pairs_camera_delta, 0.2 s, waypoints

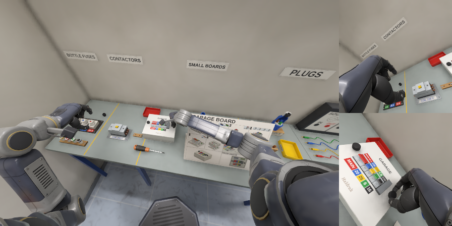R 23 77 774, -1 65 76, -25 -74 63, 7, tips 14 31 124, 15 61 125, 6 44 69, -10 40 61, -21 39 55. L -345 26 487, 0 33 94, 0 94 -33, 32, tips 15 -15 125, 15 -78 126, 7 -44 74, -10 -40 66, -22 -39 59. Base. Camera 725, 0 -67 -74

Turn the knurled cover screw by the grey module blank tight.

R: position x=-1 y=+1 z=+0 rotation rx=-0.1 ry=+9.8 rz=+10.7 grip=-7 thumb thumb_x=+3 thumb_y=+22 thumb_z=-7 index index_x=+3 index_y=-19 index_z=-7 middle middle_x=+0 middle_y=+0 middle_z=-2 ring ring_x=+0 ring_y=+0 ring_z=-2 little little_x=+1 little_y=+0 little_z=-1 | L: position x=+0 y=+0 z=+0 grip=-1 thumb thumb_x=+0 thumb_y=+0 thumb_z=+0 index index_x=+0 index_y=+0 index_z=+0 middle middle_x=+0 middle_y=+0 middle_z=+0 ring ring_x=+0 ring_y=+0 ring_z=+0 little little_x=+1 little_y=+0 little_z=+0 | base forward=+0 left=+0 turn_left=+0.0
